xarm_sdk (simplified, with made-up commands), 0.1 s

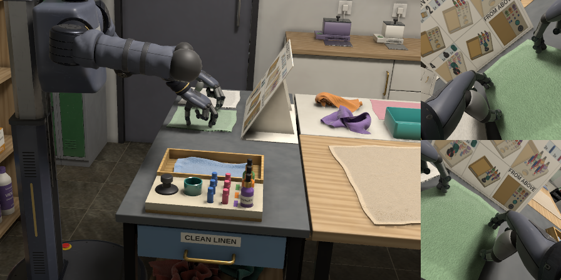R 452 35 23, 2 11 -99, 100 -9 1, 61, tips 15 9 125, 24 84 125, 6 84 126, -10 40 66, -22 39 59. L 487 217 24, -2 -10 -99, -96 27 -1, 60, tips 15 -9 124, 23 -85 126, 7 -85 125, -10 -40 66, -21 -39 59. Base. Camera 382 -1758 689, 6 92 -38, 100 -5 4
right.set_servo_cartesian([452.4, 35.2, 23.3, 179.7, -6.2, 85.0])
right.set_gripper_position(536)
right.move_thumb(14.6, 8.8, 124.7)
right.move_index(23.6, 84.3, 125.3)
right.move_middle(6.3, 84.4, 125.7)
right.move_ring(-9.9, 39.9, 65.8)
right.move_little(-21.8, 39.5, 59.0)
left.set_servo_cartesian([487.2, 217.5, 23.7, -179.5, -5.7, -105.5])
left.set_gripper_position(534)
left.move_thumb(14.9, -9.2, 124.2)
left.move_index(23.5, -84.5, 125.5)
left.move_middle(6.7, -84.6, 125.1)
left.move_ring(-9.6, -40.4, 65.7)
left.move_little(-21.4, -39.4, 59.2)
base.move(0.0, 0.0, 0.0)

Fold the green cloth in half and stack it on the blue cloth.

right.set_servo_cartesian([452.7, 35.5, 16.2, 179.7, -6.2, 85.0])
right.set_gripper_position(535)
right.move_thumb(14.7, 8.9, 124.7)
right.move_index(23.6, 84.4, 125.3)
right.move_middle(6.3, 84.6, 125.7)
right.move_ring(-9.9, 39.8, 65.7)
right.move_little(-21.4, 39.5, 58.6)
left.set_servo_cartesian([487.6, 217.5, 16.5, -179.5, -5.7, -105.5])
left.set_gripper_position(536)
left.move_thumb(14.9, -9.1, 124.2)
left.move_index(23.4, -84.7, 125.5)
left.move_middle(6.6, -84.8, 125.1)
left.move_ring(-9.5, -40.5, 65.2)
left.move_little(-21.2, -39.3, 58.5)
